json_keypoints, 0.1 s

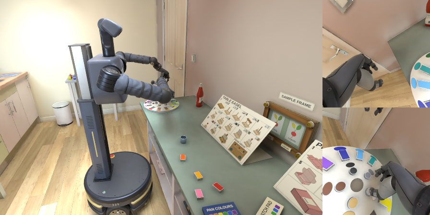R 439 251 43, 0 1 -100, 69 73 0, 23, tips 15 20 124, 15 74 126, 6 43 74, -10 40 66, -22 39 59. L 449 485 149, 1 0 -100, -95 -32 -1, 19, tips 16 -23 125, 15 -70 126, 7 -43 74, -10 -40 66, -21 -39 60. Base. Camera 242 -1135 604, 9 91 -41, 99 -11 -2
{"right": {"points": [439.5, 250.1, 163.5, 424.2, 235.0, 43.4, 454.0, 266.5, 43.5], "thumb": [14.8, 20.1, 123.6], "index": [14.9, 74.0, 125.5], "middle": [6.3, 43.0, 74.0], "ring": [-9.9, 40.2, 65.7], "little": [-21.5, 39.1, 58.9]}, "left": {"points": [447.8, 485.2, 269.4, 430.2, 479.0, 149.3, 467.0, 491.6, 149.5], "thumb": [15.6, -22.8, 124.6], "index": [15.2, -70.2, 125.6], "middle": [6.5, -43.3, 74.1], "ring": [-9.8, -40.2, 65.8], "little": [-21.4, -39.3, 59.7]}, "base": [0.0, 0.0, 0.000]}

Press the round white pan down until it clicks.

{"right": {"points": [440.2, 249.0, 144.4, 425.0, 233.3, 24.4, 455.2, 265.0, 24.4], "thumb": [15.5, 19.9, 124.2], "index": [14.8, 73.8, 125.5], "middle": [6.2, 43.2, 74.4], "ring": [-9.9, 40.3, 65.9], "little": [-21.4, 39.2, 58.9]}, "left": {"points": [450.0, 486.2, 267.5, 431.7, 479.9, 147.5, 468.9, 492.7, 147.6], "thumb": [15.8, -22.7, 124.7], "index": [15.1, -70.0, 125.5], "ring": [-9.9, -40.2, 65.7], "little": [-21.2, -39.3, 59.7]}}
